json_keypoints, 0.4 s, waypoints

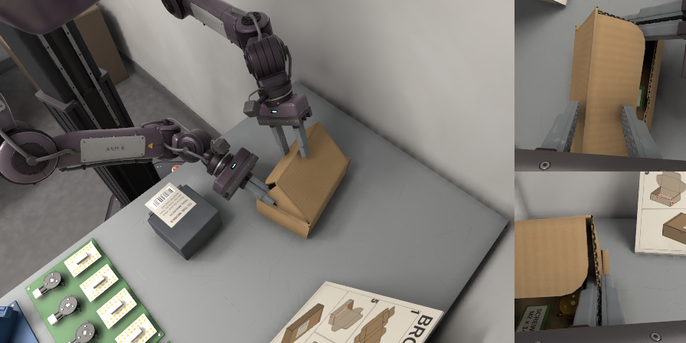R 520 -32 87, 96 -3 -27, -3 -100 1, 2. L 523 70 148, 48 -22 -85, -87 2 -50, 44. Base. Camera 679 -349 749, -28 46 -84, 87 50 -2
{"right": {"points": [404.7, -27.6, 119.6, 520.3, -20.4, 86.5, 519.6, -42.6, 86.7]}, "left": {"points": [465.2, 96.1, 250.4, 495.0, 70.6, 132.6, 550.5, 69.0, 164.3]}, "base": [0.0, 0.0, 0.000]}

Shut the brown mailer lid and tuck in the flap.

{"right": {"points": [404.9, -28.1, 121.1, 520.3, -20.7, 87.6, 519.9, -40.9, 87.7]}, "left": {"points": [486.4, 95.3, 242.3, 506.2, 69.8, 122.3, 564.2, 68.1, 149.4]}, "base": [-0.1, 0.0, 0.000]}
